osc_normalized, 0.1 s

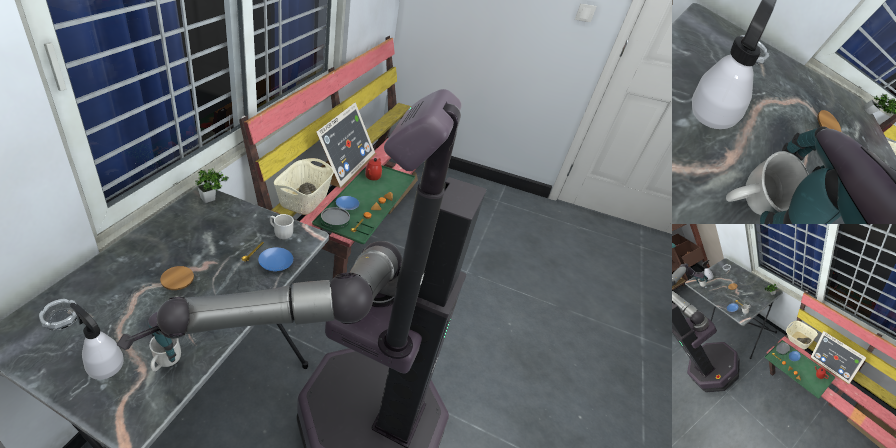R 424 456 816, -1 1 -100, 90 -43 -1, 59, tips 15 9 125, 23 83 126, 6 82 125, -10 40 59, -21 39 53. Base. Camera -216 909 1771, 33 -71 -62, -88 -47 7

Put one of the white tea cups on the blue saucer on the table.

[-0.002, -0.071, 0.003, -0.001, -0.008, 0.113, 0.08, 0.000, 0.000, 0.000, 0.000, 0.000, 0.000, 0.000, 0.000, 0.000, 0.000, 0.000, 0.000, 0.000, 0.000, 0.000, 0.000, 0.000, 0.000]
